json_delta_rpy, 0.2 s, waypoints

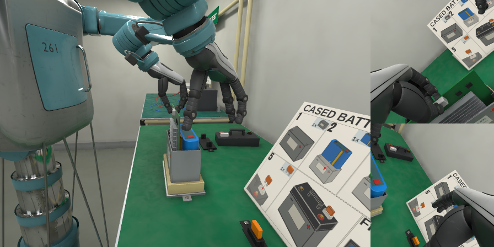R 507 -180 253, 0 0 -100, 83 56 0, 96, tips 15 -12 123, 21 106 124, 4 106 125. L 418 39 229, 6 4 -100, -97 -24 -7, 6, tips 16 -37 124, 23 -57 125, 5 -59 124. Base. Camera 457 -538 345, -1 96 -27, 100 1 2

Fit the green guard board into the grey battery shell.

{"right": {"position": {"x": -0.2, "y": 0.0, "z": 0.1}}, "left": {"position": {"x": 0.1, "y": -0.2, "z": -30.3}, "rotation": {"roll": -0.1, "pitch": -0.1, "yaw": 0.0}, "grip": 0.00, "thumb": {"thumb_x": 2.8, "thumb_y": -29.0, "thumb_z": -14.0}, "index": {"index_x": -3.3, "index_y": 19.7, "index_z": -9.0}, "middle": {"middle_x": 0.1, "middle_y": 8.0, "middle_z": -3.9}}, "base": {"forward": 0.0, "left": -0.2, "turn_left": 0.0}}
